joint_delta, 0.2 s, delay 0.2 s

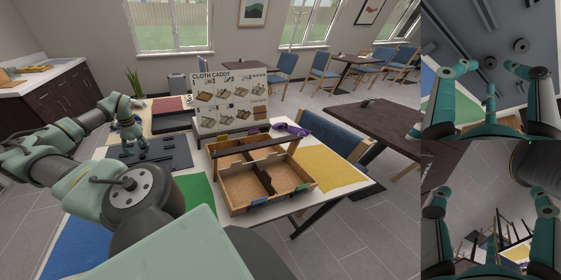R joints -3 126 5 120 -83 88 92, 334 -406 241, 0 0 -100, 0 100 0, 142, tips 0 -82 147, 71 41 147, -71 41 147. L joints 99 133 -93 101 -133 115 5, 39 675 67, 0 0 -100, 27 96 0, 53, tips 0 35 147, 29 -17 147, -29 -18 147. Torso joints 349. Base. Head 58 40. Camera 66 73 544, 41 65 -64, 85 -53 0

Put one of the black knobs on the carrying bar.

L508504485497498488502499t500500500i500500500m500500500 B500500500
